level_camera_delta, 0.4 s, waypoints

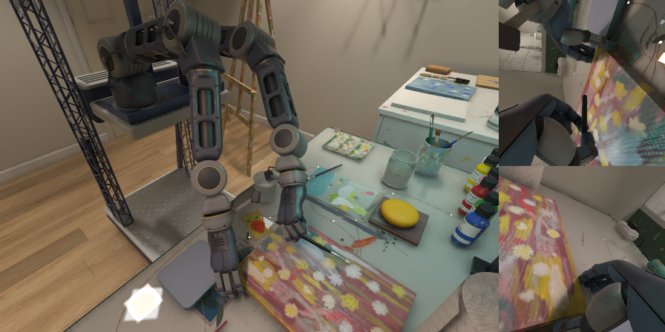R -23 503 289, 25 97 1, 1 0 -100, 57, tips 13 5 104, 18 72 105, 3 79 105, -10 79 102. L 111 457 345, 43 85 -31, 47 9 88, 0, tips 14 -29 90, 16 -43 91, 6 -38 53, -8 -36 47. Camera 519, 0 60 80, 100 0 0

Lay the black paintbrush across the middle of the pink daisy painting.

R500500500500500500499t501501500i500500500m500500500r500500500 L514519472494503489501t501496499i501505497m500500501r500500500
